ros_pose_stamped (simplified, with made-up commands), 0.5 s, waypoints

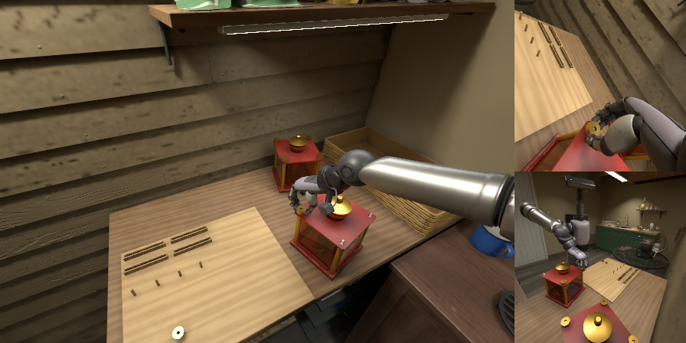R 547 -127 155, 0 0 -100, 75 66 0, 15, tips 12 24 104, 20 53 105, 5 52 105, -8 34 51. Base. Camera 138 -4 593, 79 -2 -61, -2 -100 0
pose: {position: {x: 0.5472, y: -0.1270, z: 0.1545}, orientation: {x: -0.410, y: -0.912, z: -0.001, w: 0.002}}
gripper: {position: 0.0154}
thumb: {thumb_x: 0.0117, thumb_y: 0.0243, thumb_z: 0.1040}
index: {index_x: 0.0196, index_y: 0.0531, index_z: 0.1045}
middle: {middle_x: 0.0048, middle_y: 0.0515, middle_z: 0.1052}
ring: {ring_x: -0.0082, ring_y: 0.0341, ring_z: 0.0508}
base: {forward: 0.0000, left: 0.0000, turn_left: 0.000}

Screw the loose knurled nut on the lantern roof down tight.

pose: {position: {x: 0.5465, y: -0.1264, z: 0.1549}, orientation: {x: -0.572, y: -0.820, z: 0.002, w: 0.001}}
gripper: {position: 0.0009}
thumb: {thumb_x: 0.0161, thumb_y: 0.0463, thumb_z: 0.0959}
index: {index_x: 0.0188, index_y: 0.0437, index_z: 0.1017}
middle: {middle_x: 0.0045, middle_y: 0.0408, middle_z: 0.1004}
ring: {ring_x: -0.0082, ring_y: 0.0351, ring_z: 0.0476}
base: {forward: 0.0000, left: -0.0001, turn_left: 0.000}
